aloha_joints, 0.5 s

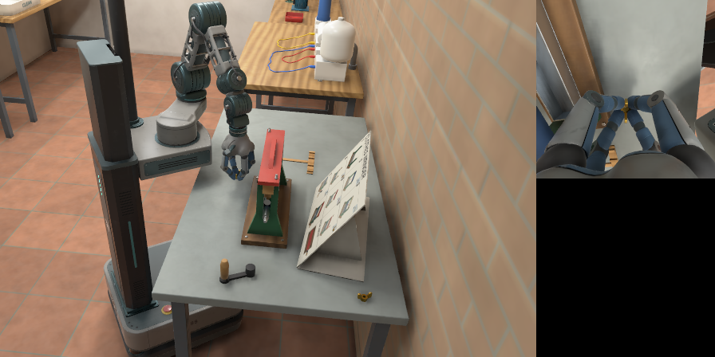R joints -51 132 21 128 0 29 -172, 213 -180 824, 1 -3 -100, -1 100 -3, 12, tips 0 -15 156, 15 0 157, 0 16 157, -16 0 157. Torso joints 569. Base. Camera -369 -1373 1693, 42 72 -55, 88 -48 5
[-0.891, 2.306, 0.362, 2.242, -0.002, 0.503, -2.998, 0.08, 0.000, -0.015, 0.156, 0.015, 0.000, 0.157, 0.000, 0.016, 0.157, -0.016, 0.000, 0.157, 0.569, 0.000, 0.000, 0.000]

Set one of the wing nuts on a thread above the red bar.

[-0.974, 2.319, -0.048, 2.293, 0.005, 0.674, -2.910, 0.00, 0.000, -0.002, 0.149, -0.006, 0.000, 0.144, 0.000, -0.005, 0.144, 0.006, 0.000, 0.144, 0.569, 0.000, 0.000, 0.000]
